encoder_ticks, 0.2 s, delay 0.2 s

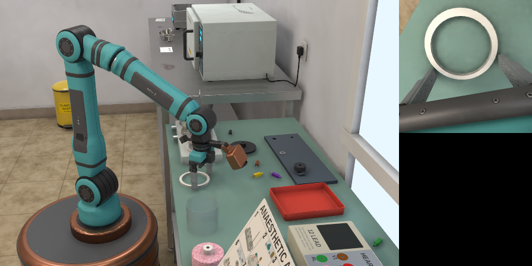R joints 20 -6 124 0 62 0, 521 -169 16, 0 0 -100, 34 94 0, 110. Base. Camera 685 -1605 849, -11 90 -41, 99 11 -1
2277,1978,3458,2048,2755,2046,110,0,0,2048

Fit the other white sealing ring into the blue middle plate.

2278,1967,3471,2048,2751,2046,110,0,0,2048
